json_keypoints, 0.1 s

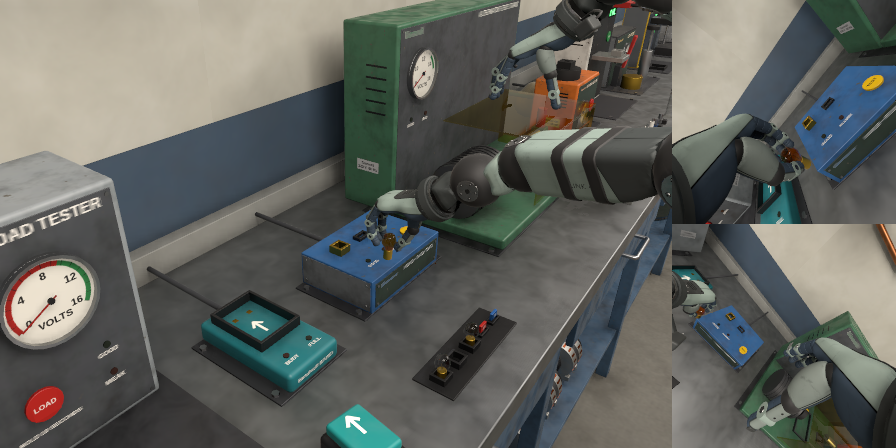R 540 -68 1253, 0 0 -100, 100 0 0, 81, tips 13 -10 103, 18 89 104, 3 90 105, -11 90 102. L 650 133 1053, 27 1 -96, -96 0 -27, 20, tips 13 -22 105, 18 -54 105, 4 -55 105, -10 -49 102. Camera 226 784 1499, 56 -68 -48, -78 -63 -2
{"right": {"points": [540.2, -67.5, 1373.1, 489.7, -67.7, 1253.2, 590.3, -67.7, 1253.0], "thumb": [12.5, -10.3, 103.3], "index": [17.8, 89.0, 104.3], "middle": [3.3, 89.6, 105.3], "ring": [-10.6, 89.9, 102.2]}, "left": {"points": [616.9, 131.4, 1168.8, 630.5, 132.8, 1048.0, 668.6, 132.6, 1058.7], "thumb": [12.6, -22.3, 104.5], "index": [17.6, -54.4, 105.1], "middle": [3.5, -54.6, 105.0], "ring": [-10.3, -49.1, 102.2]}}

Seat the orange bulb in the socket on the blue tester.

{"right": {"points": [539.8, -67.6, 1373.1, 489.4, -67.7, 1253.2, 590.0, -67.8, 1253.1]}, "left": {"points": [668.5, 120.0, 1168.7, 690.0, 121.1, 1050.0, 714.0, 121.1, 1057.0], "thumb": [12.8, -26.2, 103.8], "index": [17.5, -52.3, 104.7], "middle": [3.5, -54.1, 104.5], "ring": [-10.4, -49.4, 102.3]}}
